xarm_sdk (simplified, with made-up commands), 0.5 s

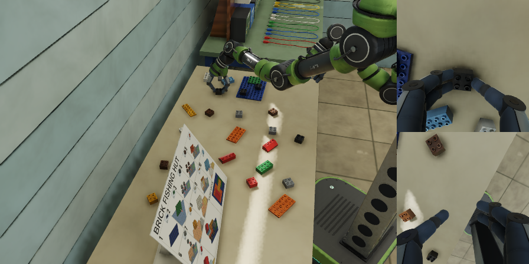R 401 -100 864, 0 0 -100, -49 -87 0, 46, tips 0 -32 145, 12 31 147, -12 31 147. L 745 160 765, 0 0 -100, 70 71 0, 26, tips 0 21 144, 12 -22 146, -12 -22 146. Base. Camera -234 1116 1724, 57 -47 -67, -66 -75 -4
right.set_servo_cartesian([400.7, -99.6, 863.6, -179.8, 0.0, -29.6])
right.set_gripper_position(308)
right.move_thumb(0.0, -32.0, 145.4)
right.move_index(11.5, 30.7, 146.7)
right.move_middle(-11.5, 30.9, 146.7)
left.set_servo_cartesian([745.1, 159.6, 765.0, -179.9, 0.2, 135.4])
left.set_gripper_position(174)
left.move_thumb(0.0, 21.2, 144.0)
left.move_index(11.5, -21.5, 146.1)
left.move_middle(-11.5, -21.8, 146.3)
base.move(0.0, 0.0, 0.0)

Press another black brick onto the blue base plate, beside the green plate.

right.set_gripper_position(312)
right.move_thumb(0.0, -32.2, 145.3)
right.move_index(11.5, 31.0, 147.0)
right.move_middle(-11.5, 30.9, 146.5)
left.set_servo_cartesian([714.7, 93.7, 799.7, -178.5, -0.2, 128.4])
left.set_gripper_position(73)
left.move_thumb(0.0, 1.7, 136.4)
left.move_index(11.5, -4.1, 140.2)
left.move_middle(-11.5, -4.4, 140.4)
